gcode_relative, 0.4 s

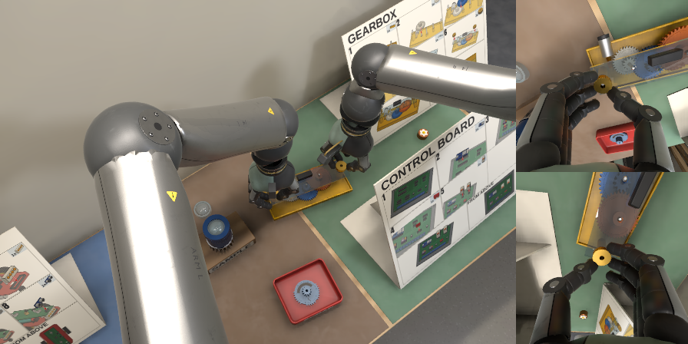R 585 -100 69, 1 1 -100, 86 52 1, 12, tips 0 -14 144, 23 15 146, 0 15 146, -23 12 145. L 549 81 70, -1 0 -100, -25 -97 0, 13, tips 0 16 145, 23 -14 146, 0 -14 147, -23 -9 145. Base. Camera 157 172 961, 45 -7 -89, -25 -97 -5

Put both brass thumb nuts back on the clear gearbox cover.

T1 G91 G1 X-0.2 Y0.9 Z2.7 A0.1 B0.1 C1.7 S15.7
T1 M100 (thumb) 0.0 -3.9 0.9
T1 M100 (index) 0.0 4.2 0.9
T1 M100 (middle) 0.0 3.8 0.6
T1 M100 (ring) 0.0 2.5 0.0
T2 G91 G1 X1.8 Y-2.2 Z3.1 A0.0 B0.1 C1.6 S16.2
T2 M100 (thumb) 0.0 4.2 0.1
T2 M100 (index) 0.0 -2.6 0.7
T2 M100 (middle) 0.0 -3.4 0.2
T2 M100 (ring) 0.0 -2.9 0.1
